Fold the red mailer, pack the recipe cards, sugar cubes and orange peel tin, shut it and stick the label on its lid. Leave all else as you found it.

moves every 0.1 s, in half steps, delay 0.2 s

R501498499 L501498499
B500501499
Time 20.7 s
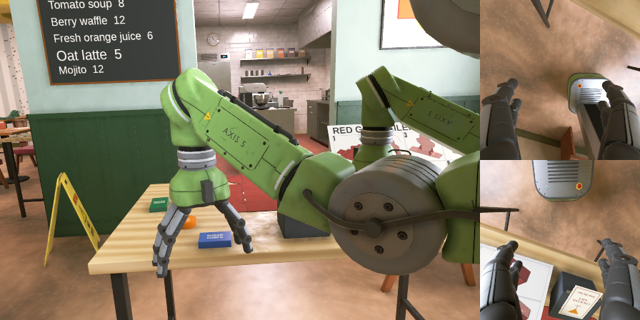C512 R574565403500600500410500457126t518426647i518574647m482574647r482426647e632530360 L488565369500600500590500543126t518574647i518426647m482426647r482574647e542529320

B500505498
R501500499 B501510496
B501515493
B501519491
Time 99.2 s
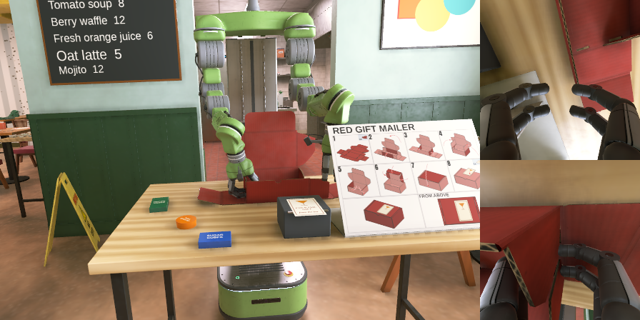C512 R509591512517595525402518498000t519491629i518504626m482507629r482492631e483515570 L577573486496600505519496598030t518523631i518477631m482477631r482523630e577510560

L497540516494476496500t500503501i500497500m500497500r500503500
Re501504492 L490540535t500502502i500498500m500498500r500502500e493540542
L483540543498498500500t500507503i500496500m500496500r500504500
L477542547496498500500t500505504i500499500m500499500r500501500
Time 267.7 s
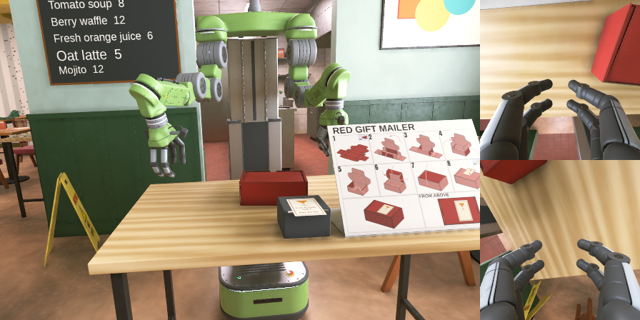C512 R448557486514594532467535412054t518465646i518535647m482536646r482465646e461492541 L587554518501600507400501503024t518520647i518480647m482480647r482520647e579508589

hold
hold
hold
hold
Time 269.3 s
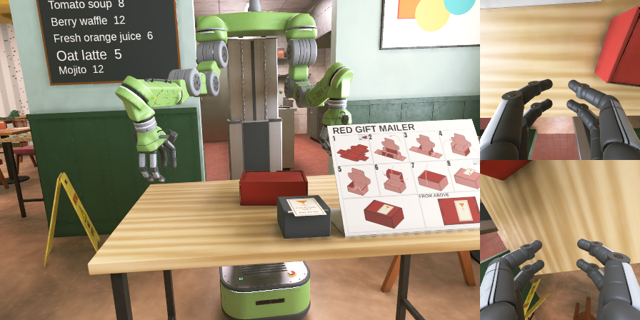C512 R447557479513593533469536412054t518465646i518535647m482536646r482465646e460490532 L591554517501600507400501500024t518520647i518480647m482480647r482520647e581508588

B543530558
B546532563
B546532563
B544530559
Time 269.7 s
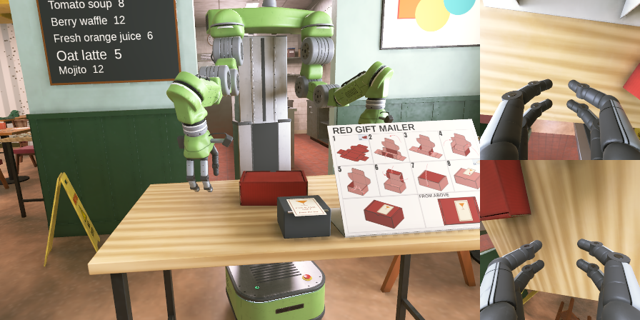C512 R488558451507593535483536408054t518465646i518535647m482536646r482465646e487490509 L624555512499600507401501484024t518520647i518480647m482480647r482520647e599508582

B539527553
B533523545
B524517534
B515510520
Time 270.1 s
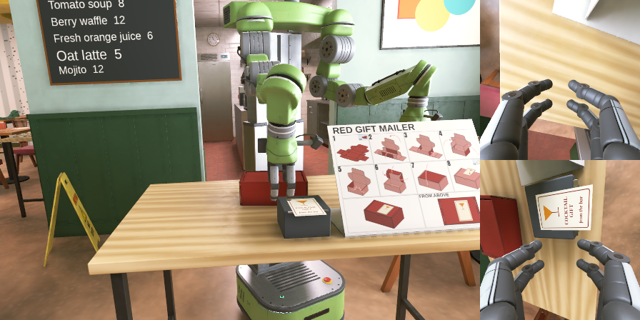C512 R534558430500593536499536407054t518465646i518535647m482536646r482465646e525490487 L657555514498600507406500467024t518520647i518480647m482480647r482520647e621508579

B505503507
hold
hold
hold
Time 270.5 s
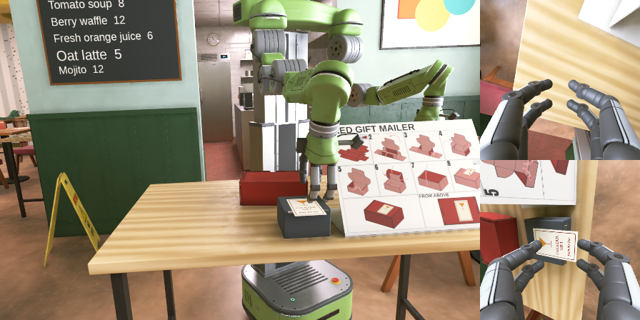C512 R548557426498593536504536407054t518465646i518535647m482536646r482465646e540490480 L667555517497600507408500462024t518520647i518480647m482480647r482520647e630508579

hold
hold
hold
hold
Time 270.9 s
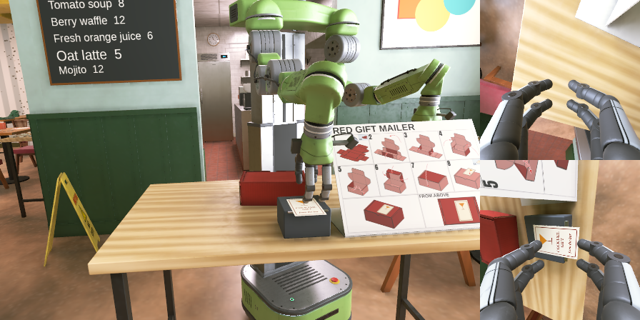C512 R547557426499593536504536407054t518465646i518535647m482536646r482465646e539490480 L666555516498600507407501462024t518520647i518480647m482480647r482520647e630508578

hold
hold
R497524501
R496552498
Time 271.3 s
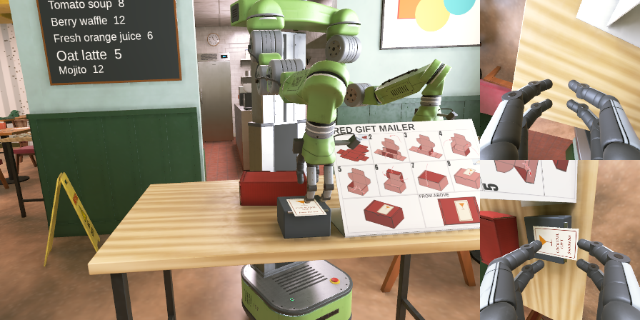C512 R547557426499593536504536407054t518465646i518535647m482536646r482465646e540490480 L666555517498600507408501462024t518520647i518480647m482480647r482520647e630508578

R495562497500502500500
R493556501
R495534513
R496510528497500501500t500502500i500498500m500498500r500502500
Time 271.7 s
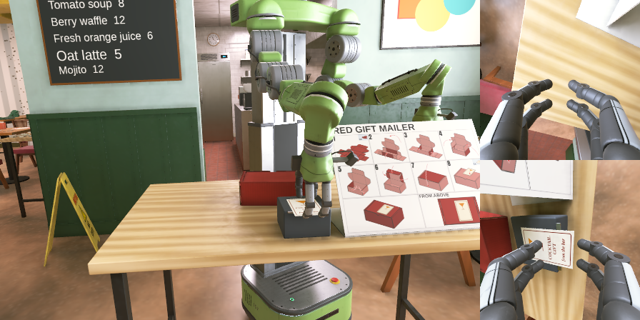C512 R546568425499593537503537407054t518465646i518535647m482536646r482465646e539494478 L666555516498600507407500462024t518520647i518480647m482480647r482520647e630508578

R499498531t500504499i500493499m500494499r500506499
R500498525t500501500i500498500m500498500r500502500
Rt500504500i500495500m500495500r500504500
R502498501i500496501m500496501r500504501
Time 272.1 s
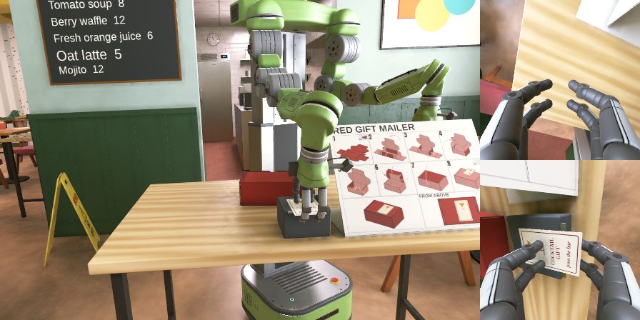C512 R545571430499594535503535407048t518467646i518532646m482532646r482468646e538500483 L666555517498600507408501462024t518520647i518480647m482480647r482520647e630508578

R500498496t500504501
R500496496t500504500i500495500m500496500r500504500
R499496497t500504500i500494500m500495500r500505500
R499496497t500505500i500494500m500495500r500505500
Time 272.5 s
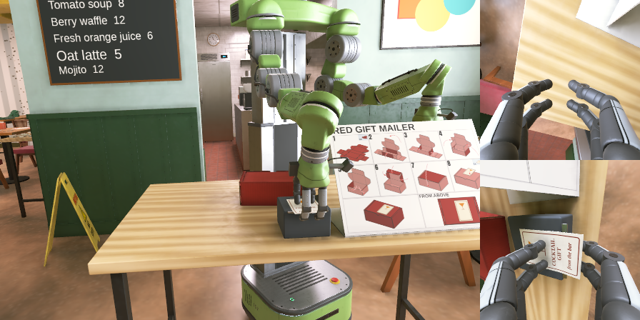C512 R545571429499593536503536407041t518471647i518528647m482528647r482472647e539500483 L666555516498600507407501462024t518520647i518480647m482480647r482520647e630508578

R500494496t500504500i500494500m500495500r500505500
R502496496t500504500i500494500m500495500r500505500
R502496496t500505500i500494500m500495500r500505500
R500496496i500494500m500495500r500505500
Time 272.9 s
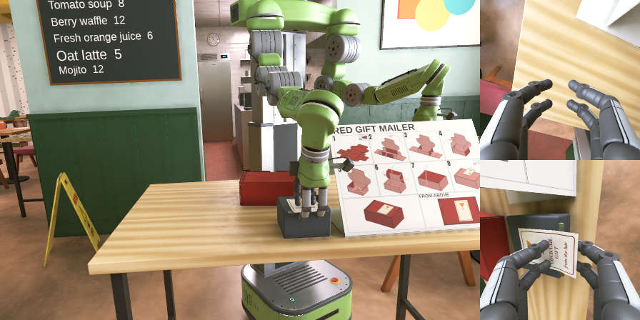C512 R545571428499593536503536407028t518476646i518521647m482523647r482477646e539499482 L666555517498600507408501462024t518520647i518480647m482480647r482520647e630508578

R499496497t500504500i500494500m500495500r500505500
R499496497t500504500i500494500m500495500r500505500
R501496498t500504500i500494500m500495500r500505500
R501496498t500504500i500494500m500495500r500505500
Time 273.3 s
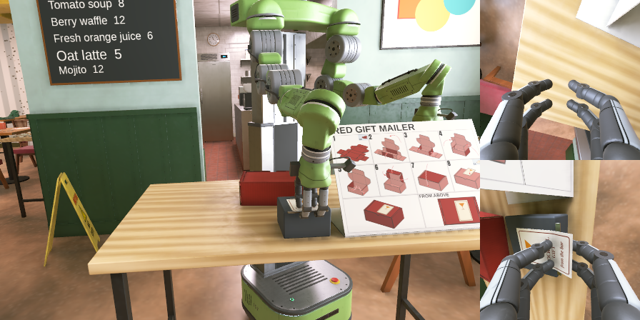C512 R545570426499593536503536407016t518482646i518514647m482517647r482483646e539497480 L666555516498600507408501462024t518520647i518480647m482480647r482520647e630508578

R500496496t500504500i500494499m500495500r500505500
R500496496t500504500i500494499m500495500r500505500
R500496496t500499500i500499500m500495500r500501500
R500496496t500499500m500495500r500501499
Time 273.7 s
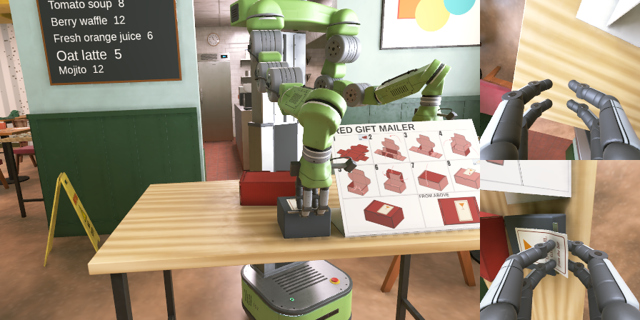C512 R545570425499593536503536407005t518486647i518507647m482511647r482485647e539496478 L666555517498600507408501462024t518520647i518480647m482480647r482520647e630508578

Rm500495500
Rt500508497i500490495m500492496r500513495
Rt500509497i500488495m500491495r500514495
Ri500488495m500492495r500515495
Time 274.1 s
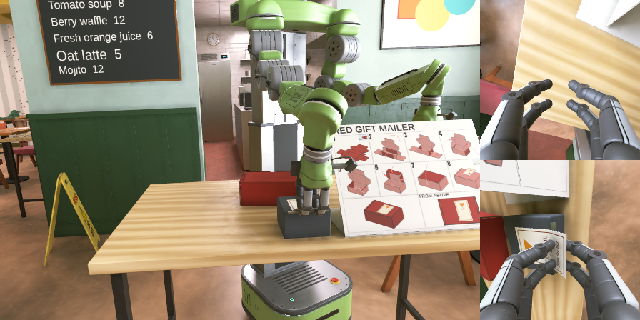C512 R545570424499593536503536407005t518485647i518507647m482506647r482486647e539495477 L666555516498600507408501462024t518520647i518480647m482480647r482520647e630508578

Rt500507497m500493496r500515494
Rt500508497i500490495m500492496r500515494
Rt500509496i500489494m500491495r500516493
R500496500t500510496i500488494m500490495r500517493
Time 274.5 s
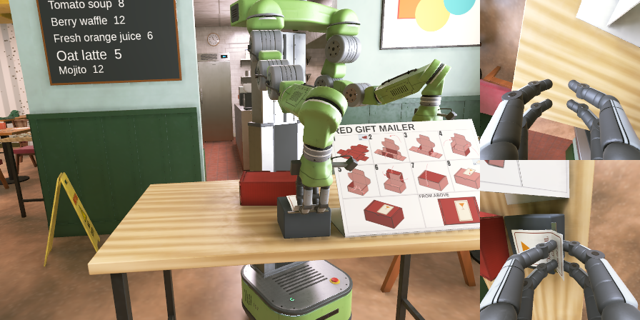C512 R546569424499593536503536407000t518488646i518502645m482504645r482489646e539495477 L666555517498600507408500462024t518520647i518480647m482480647r482520647e630508578

R499486497t500511495i500486493m500489494r500518491
R500472496t500512495m500488494r500518492
R500460496i500487493m500487493r500517491e500484496
R501448498496500500500t500513494i500486493m500486493r500518491
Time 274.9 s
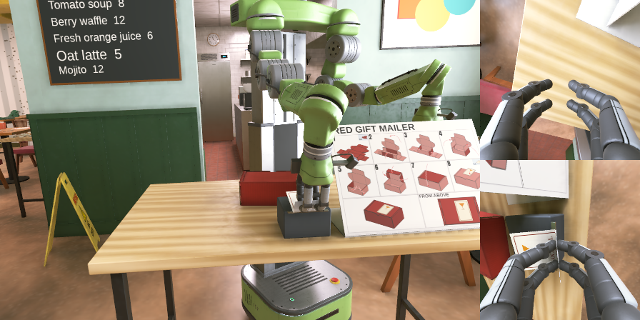C512 R546567423499593536503536407000t518489646i518500644m482503644r482491646e539493477 L666555516498600507408501462024t518520647i518480647m482480647r482520647e630508578

R500438500491500500500t500514493i500485492m500485492r500519490
R501430507489500499500t500515492i500484491m500484492r500521489
R500422513488500501500t500516492i500483490m500483491r500522488
R498420520488500501500i500481489m500482490r500523487
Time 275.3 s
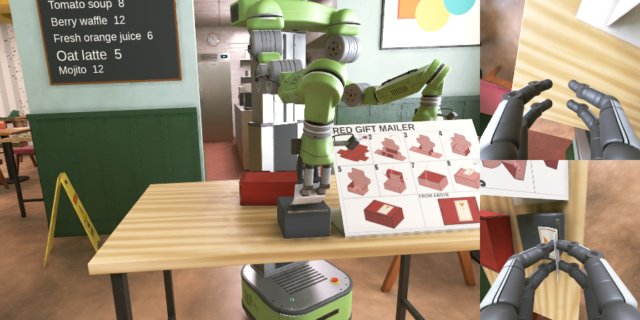C512 R546556422499595531503531405000t518490646i518500644m482502644r482491646e539490479 L666555516498600507408501462024t518520647i518480647m482480647r482520647e630508578

R500424521488500501500t500517491i500480488m500481490r500524486
R500452516494500499500t500518490i500479487m500480489r500525485
Rt500519489i500478486m500479488r500526484
Rt500520489i500477485r500527483
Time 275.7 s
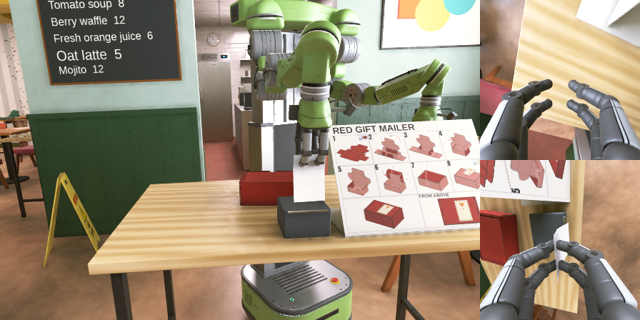C512 R545541425499598522503522403000t518490645i518500644m482502644r482492646e538485488 L666555517498600507408501462024t518520647i518480647m482480647r482520647e630508578

Ri500476485m500478487r500529483
R499498502t500521488i500475484m500477486r500530481
Rt500522488i500474483m500476485 B497499494
B491497483
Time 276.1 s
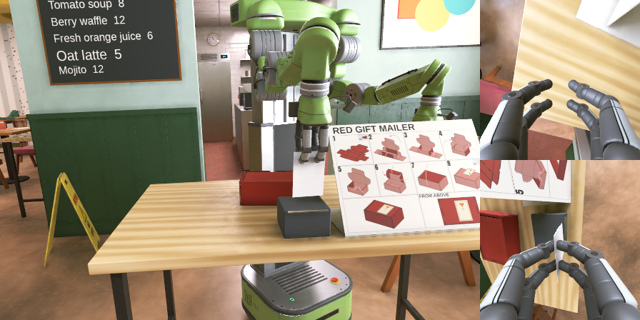C512 R546539425500598522503522403000t518490645i518500644m482502644r482492645e538484488 L666555516498600507407501462024t518520647i518480647m482480647r482520647e630508578

B484495471
B478493460
B472492450
B467491441
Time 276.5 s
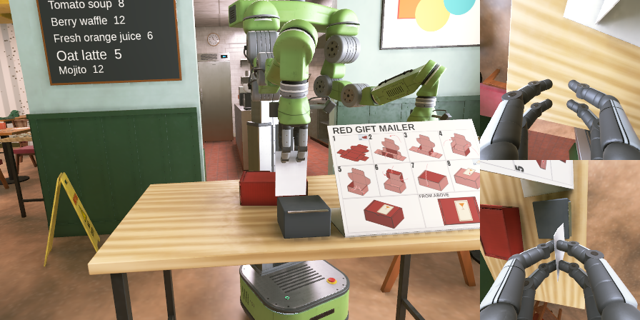C512 R532539430501598522497522403000t518490645i518500644m482502644r482492645e530484493 L658555514498600507405500468024t518520647i518480647m482480647r482520647e626508578

Rt500522487r500531480 B463490434
B460490429
B458490425
B458489424
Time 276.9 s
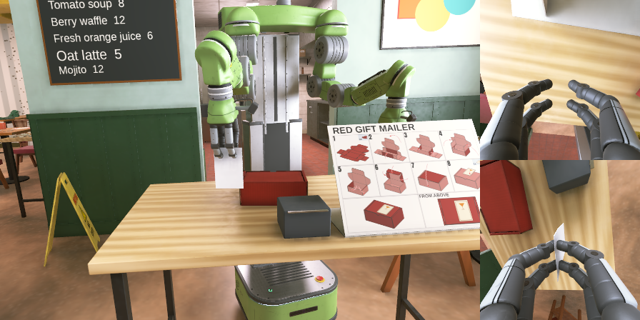C512 R491539451505597522479522405000t518490645i518500644m482502644r482492645e504484511 L631555510500600507401501486024t518520647i518480647m482480647r482520647e613508579

B459489425
B459489426
B462490431
B466491437
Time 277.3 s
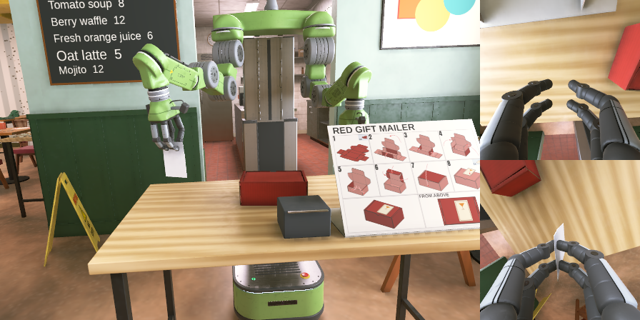C512 R448539487510598520458522412000t518490645i518500644m482502644r482492645e474484542 L597555512501600507400501509024t518520647i518480647m482480647r482520647e597508582

R506496500500500502500m500477487 B470492446
R506498497 B475493455
B481494466
B488496477
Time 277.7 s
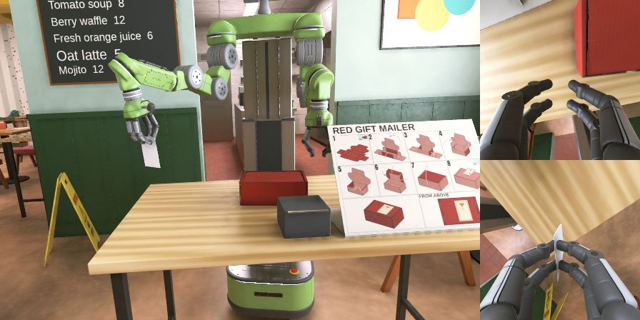C512 R421539521513598517442522421000t518490645i518500644m482502644r482492645e456484572 L572555519503600507404501527024t518520647i518480647m482480647r482520647e583508588

B494498489
hold
hold
hold
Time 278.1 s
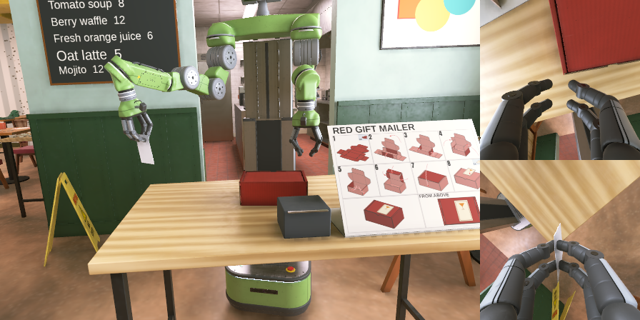C512 R414539533514598517438522425000t518490645i518500644m482503644r482492645e450484585 L564555522503600506406501533024t518520647i518480647m482480647r482520647e579508591

hold
hold
R533498501485474499500 L499498461500488500500
R567500495473446498500 L499500414500474500500
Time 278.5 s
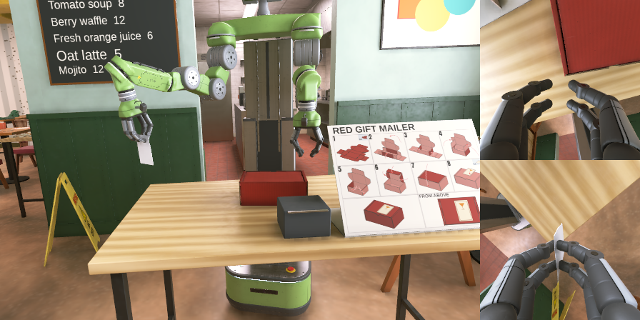C512 R414539533514598517438522425000t518490645i518500644m482503644r482492645e450484585 L565555521503600507406500533024t518520647i518480647m482480647r482520647e579508591

R582502491469438499500t500523486i500475484r500531479 L501500397499470502500
R584502489469436501500 L501500405499474502500
R582502491470436505500e552538547 L501498442498484500500
R579500494469436507500 L502496481
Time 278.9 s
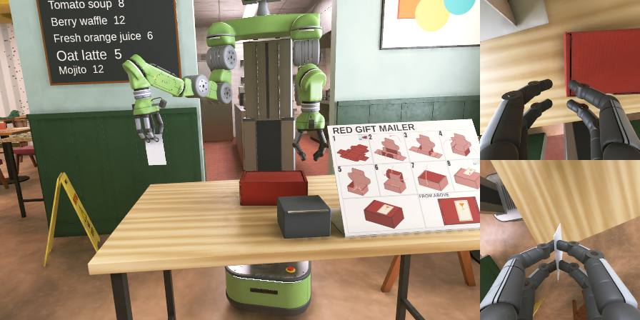C512 R427539531510599502470505405000t518491645i518501644m482503644r482492645e459492592 L564555504501600508401500516024t518520647i518480647m482480647r482520647e577505577

R578500498469436509500
R578502498472436513500
R578502492473436517500
R578504490473438518500
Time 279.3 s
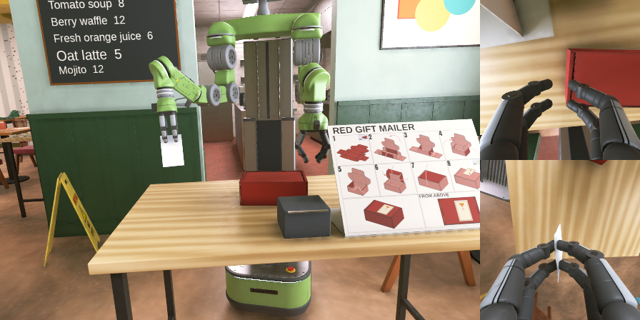C512 R444540529506598483519482403000t518491645i518501644m482503644r482492645e471503604 L564555499501600507401500511024t518520647i518480647m482480647r482520647e576502570

R578504490472440521500
R576502493473440525500
R577502495474442529500
R577502495474442531500
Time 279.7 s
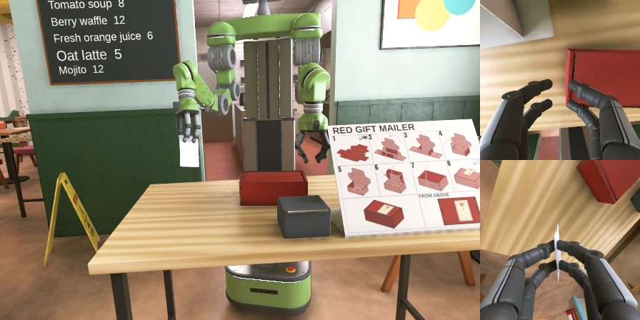C512 R461540526503594465563471428000t518491645i518501644m482503644r482492645e480514613 L564555499501600507401500512024t518520647i518480647m482480647r482520647e576502570

R576504493475444535500m500478488
R576504493476446536500
R576502493476446538500
R576504493477448540500
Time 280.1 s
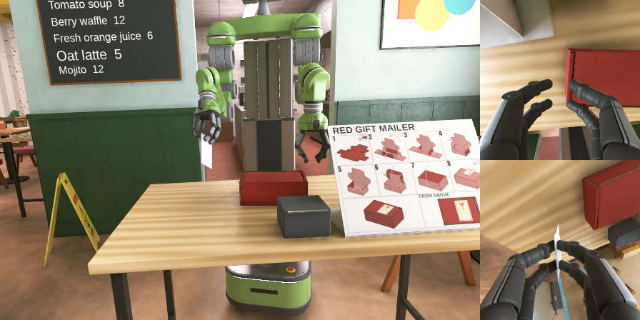C512 R478541523499585448593482468000t518491645i518501644m482503644r482493645e485523622 L564555499501600507401500512024t518520647i518480647m482480647r482520647e576502570

R576504493477450544500
R576502493478452546500
R576502493476454549500e503528520 Le500498498
R576504493477456551500
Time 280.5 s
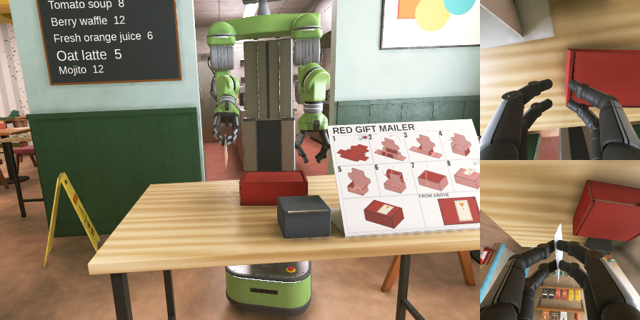C512 R495541521496574433599512507000t518491645i518501644m482503644r482493645e488529630 L564555499501600507401500512024t518520647i518480647m482480647r482520647e576502570

R576504493479460552500
R574502493480462554500
R574506493480464556500
R576506493479466558500
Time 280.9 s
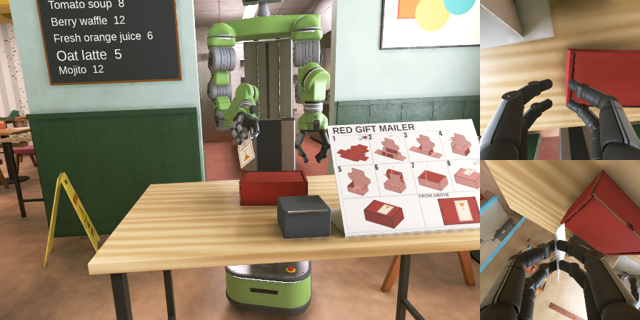C512 R510542518493562422583547530000t518491645i518501644m482503644r482493645e488534633 L564555499501600507401500512024t518520647i518480647m482480647r482520647e576502570

R576508493479468560500
R570516494481472560500
R552536496481474562500
R533552499483478557500t500523485i500476485r500531478
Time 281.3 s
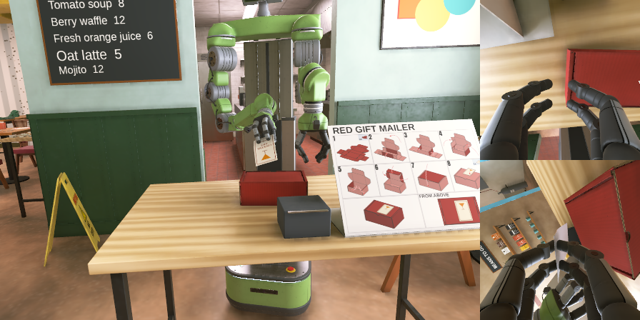C512 R528543516490543410539585537000t518491645i518501644m482503644r482493645e490537632 L564555499501600507401500512024t518520647i518480647m482480647r482520647e576502570

R515536501488486536500
R503512503
hold
hold
